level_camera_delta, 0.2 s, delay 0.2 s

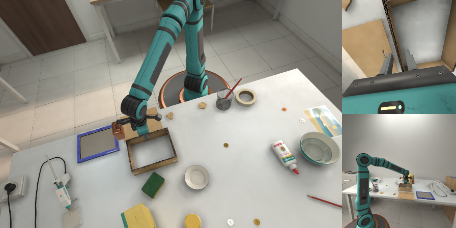R -209 819 449, -1 100 0, 29 1 -96, 32. Base. Camera 890, -8 82 56, 99 10 0

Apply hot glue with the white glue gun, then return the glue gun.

R431458443512488533513 B500500500
